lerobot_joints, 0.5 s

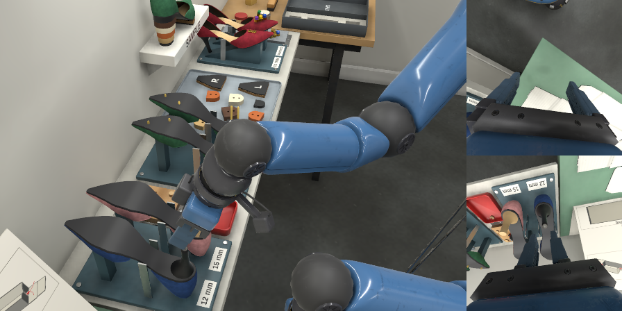R joints -25 44 71 -19 -97 42, 692 -3 174, 39 -17 -91, 38 93 -1, 26. L joints -4 18 97 0 -114 4, 529 185 52, 0 0 -100, 0 100 0, 94. Torso joints 622. Camera 690 477 761, -12 -74 -66, -99 15 1
{"right_j1.pos": -25.4, "right_j2.pos": 43.5, "right_j3.pos": 71.4, "right_j4.pos": -18.7, "right_j5.pos": -97.2, "right_j6.pos": 42.3, "right_grip.pos": 28, "left_j1.pos": -4.1, "left_j2.pos": 17.7, "left_j3.pos": 96.5, "left_j4.pos": 0.0, "left_j5.pos": -114.2, "left_j6.pos": 4.1, "left_grip.pos": 100, "t1.pos": 621.5}

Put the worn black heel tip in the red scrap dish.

{"right_j1.pos": -25.6, "right_j2.pos": 43.5, "right_j3.pos": 69.6, "right_j4.pos": -18.5, "right_j5.pos": -95.3, "right_j6.pos": 43.1, "right_grip.pos": 28, "left_j1.pos": -4.1, "left_j2.pos": 17.7, "left_j3.pos": 96.5, "left_j4.pos": 0.0, "left_j5.pos": -114.2, "left_j6.pos": 4.1, "left_grip.pos": 100, "t1.pos": 621.5}
